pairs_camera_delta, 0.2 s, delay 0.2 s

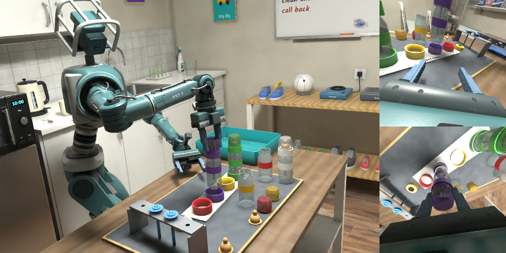R 76 64 1170, 17 97 17, 80 -23 56, 48. L 11 171 1358, 26 44 -86, -97 14 -22, 80. Base. Camera 1421, -8 -95 -29

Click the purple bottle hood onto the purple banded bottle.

R: position x=+1 y=+36 z=+10 rotation rx=+0.0 ry=+0.0 rz=+0.1 grip=-6 | L: position x=+0 y=+0 z=+0 rotation rx=-0.1 ry=+0.0 rz=+0.1 | base forward=+0 left=+0 turn_left=+0.0
